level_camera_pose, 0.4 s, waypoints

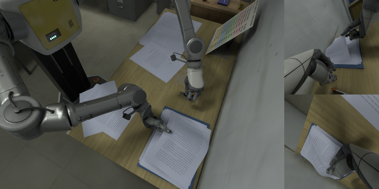R 104 667 231, 87 12 -48, -11 99 5, 0, tips 17 40 135, 18 56 136, 7 49 67, -11 47 60. L 221 672 411, 0 100 -5, -18 5 98, 9, tips 16 -38 135, 26 -63 135, 7 -63 135, -11 -44 71. Base. Camera 761, 0 85 53, 100 0 0
R526667308587512452489599505000t500500500i500500500m500500500r500500500 L555668353500600495482505598009t500500500i500500500m500500500r500500500 B500500500

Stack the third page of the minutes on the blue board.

R520678310582534454470594516000t502519494i503483493r500499500 L555668350500600495482505598009t500501500
